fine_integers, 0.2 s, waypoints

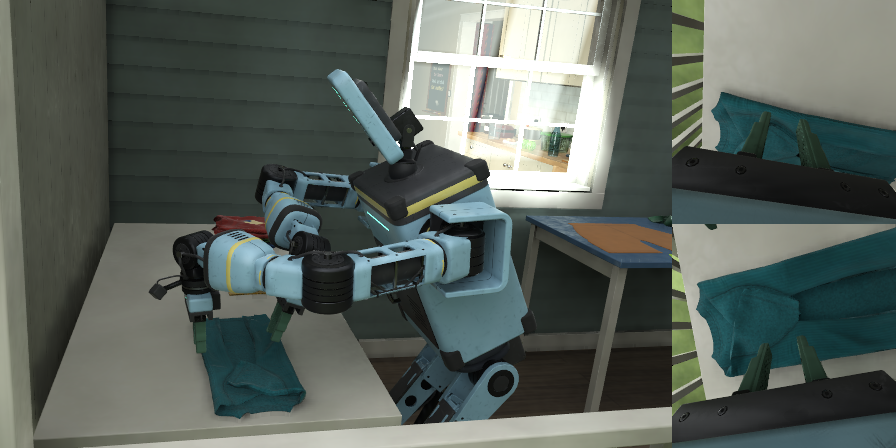R 426 113 907, 33 1 -94, 6 -100 1, 34. L 593 152 907, -6 1 -100, 7 -100 -1, 34. Base. Camera 661 1402 1514, -26 -93 -26, -97 25 8
42612,11260,90660,-30940,-1001,-5341,3390,59310,15225,90675,-31263,-1098,880,3429,0,0,0

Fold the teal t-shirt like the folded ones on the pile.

42513,11439,90680,-30960,-1013,-5361,3390,59222,15422,90702,-31287,-1108,862,3429,-1252,2453,1
